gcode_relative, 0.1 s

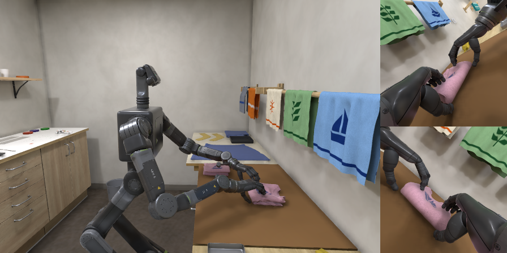R 570 -65 836, 54 20 -82, 77 28 57, 61, tips 15 9 124, 21 85 126, 4 85 126, -12 85 121, -28 87 109. L 574 74 836, 37 -44 -82, -52 63 -58, 61, tips 15 -9 124, 21 -85 126, 4 -85 125, -12 -85 122, -28 -88 110. Base. Camera 314 -1156 1390, -6 98 -18, 100 6 -1

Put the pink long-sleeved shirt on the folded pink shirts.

T1 G91 G1 X0.6 Y0.2 Z-0.2 A0.0 B0.0 C0.0 S61.4
T1 M100 (thumb) -0.1 1.4 0.0
T1 M100 (ring) 0.0 -1.1 0.0
T1 M100 (little) 0.0 -1.0 0.0
T2 G91 G1 X0.3 Y-1.0 Z-0.3 A0.0 B0.0 C0.0 S60.9
T2 M100 (thumb) 0.4 -1.8 0.0
T2 M100 (ring) 0.0 2.1 0.0
T2 M100 (little) 0.0 2.0 0.0
